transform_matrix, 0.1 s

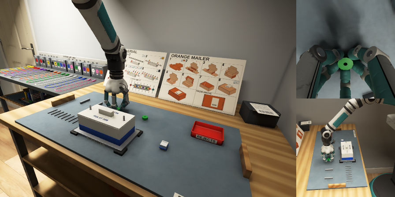R 727 24 27, 0 0 -100, 14 99 0, 21, tips 0 -19 147, 18 -5 147, 11 15 146, -12 15 146, -18 -6 147. Base. Camera 166 -254 338, 90 21 -38, 25 -97 5
matrix: -0.990 0.138 0.004 0.727 0.138 0.990 0.004 0.024 -0.003 0.005 -1.000 0.027; gripper: 0.021; thumb: 0.000 -0.019 0.147; index: 0.018 -0.005 0.147; middle: 0.011 0.015 0.146; ring: -0.012 0.015 0.146; little: -0.018 -0.006 0.147
base: 0.000 0.000 0.000

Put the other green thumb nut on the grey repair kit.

matrix: -0.990 0.138 0.003 0.727 0.138 0.990 0.004 0.024 -0.002 0.004 -1.000 0.026; gripper: 0.022; thumb: 0.000 -0.020 0.147; middle: 0.010 0.015 0.146; ring: -0.011 0.015 0.146
